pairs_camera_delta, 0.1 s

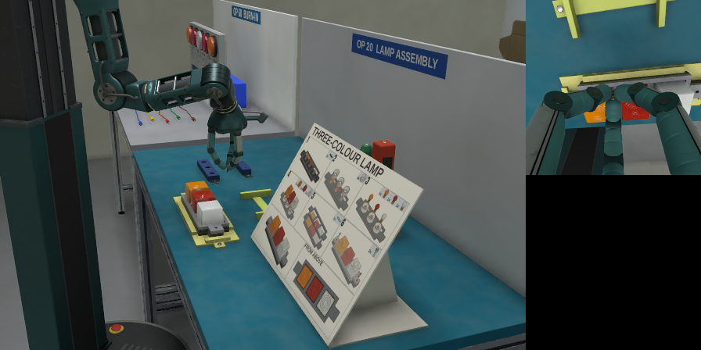R -91 -29 1443, -2 92 38, -32 36 -88, 5, tips 0 -11 152, 9 5 152, -9 5 152. Base. Camera 608, 1 -94 -35

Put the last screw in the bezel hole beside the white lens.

position x=-6 y=+17 z=-52 rotation rx=+0.1 ry=+5.9 rz=+2.9 grip=-5 thumb thumb_x=+0 thumb_y=+4 thumb_z=-2 index index_x=-5 index_y=-3 index_z=-3 middle middle_x=+6 middle_y=-3 middle_z=-4 | base forward=+0 left=+0 turn_left=+0.0
